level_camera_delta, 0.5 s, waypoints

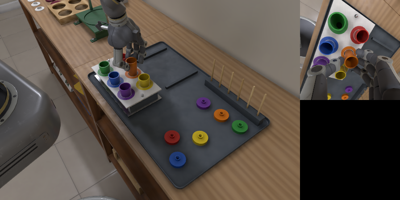R -107 570 739, 9 99 12, 50 -14 85, 37, tips 0 -28 175, 30 25 177, 0 32 179, -30 23 177. Camera 690, -4 73 68, 100 6 0

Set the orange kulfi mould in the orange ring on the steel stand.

R501528500500500500485t500507498i500500500m500488497r500500499
